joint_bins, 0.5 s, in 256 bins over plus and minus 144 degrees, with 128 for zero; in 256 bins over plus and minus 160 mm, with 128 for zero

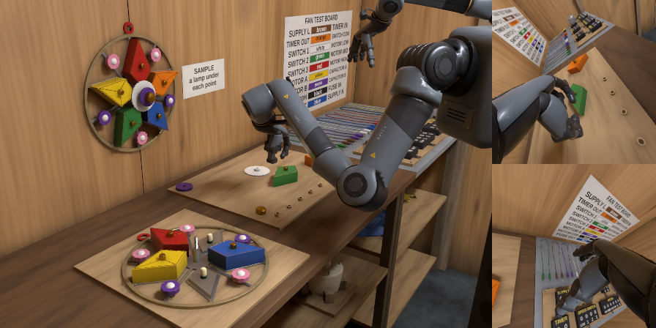R joints 97 38 -68 80 -112 83 -117, 604 54 343, 0 0 -100, 100 0 0, 96, tips 17 -13 122, 29 106 123, 6 107 125, -18 107 121. L joints -12 28 32 122 66 -97 -45, 395 428 110, 1 -1 -100, -74 68 -1, 12, tips 17 -26 108, 26 -66 109, 6 -44 75, -13 -40 67. Torso joints 674. Base. Camera -774 895 586, 89 -28 -36, -30 -95 0

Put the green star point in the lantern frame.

128 128 128 128 128 128 128 255 128 128 128 128 128 128 128 128 128 128 128 128 138 130 116 118 126 131 125 32 128 128 128 128 128 128 128 128 128 128 128 128 128 128 128 128
